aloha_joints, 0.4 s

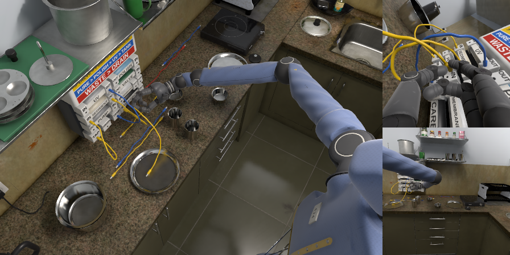R joints 50 62 -68 73 -1 40 94, 965 -475 229, 65 75 -11, 41 -22 88, 0, tips 0 -8 170, 15 13 177, -15 -25 119. Torso joints 857. Base. Camera 414 370 1502, 17 -53 -83, -95 -30 0
[0.871, 1.082, -1.192, 1.275, -0.014, 0.706, 1.643, 0.00, 0.000, -0.008, 0.170, 0.015, 0.013, 0.177, -0.015, -0.025, 0.119, 0.857, 0.000, 0.000, 0.000]

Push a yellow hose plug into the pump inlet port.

[0.918, 0.971, -1.241, 1.123, -0.020, 0.762, 1.620, 0.00, 0.000, 0.007, 0.160, 0.015, -0.009, 0.167, -0.015, -0.025, 0.119, 0.859, 0.000, 0.000, 0.000]
